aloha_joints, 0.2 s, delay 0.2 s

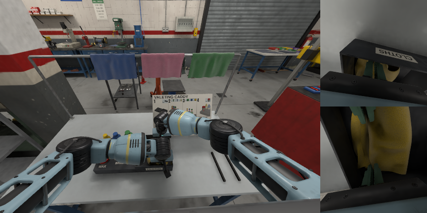R joints 78 4 -99 52 -96 73 -129, 505 -38 827, -7 -1 -100, 0 100 -1, 6. L joints 70 8 -97 91 51 -79 89, 386 -26 830, 19 0 -98, -1 100 0, 7. Torso joints 517. Base. Camera 99 -5 1454, 79 -4 -62, -5 -100 0
[1.228, 0.147, -1.700, 1.580, 0.892, -1.386, 1.550, 0.06, 1.366, 0.064, -1.730, 0.909, -1.682, 1.278, -2.258, 0.05, 0.517, 0.000, 0.000, 0.000]

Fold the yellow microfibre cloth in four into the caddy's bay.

[1.228, 0.140, -1.697, 1.574, 0.895, -1.389, 1.549, 0.26, 1.369, 0.072, -1.730, 0.921, -1.682, 1.280, -2.254, 0.26, 0.517, 0.000, 0.000, 0.000]
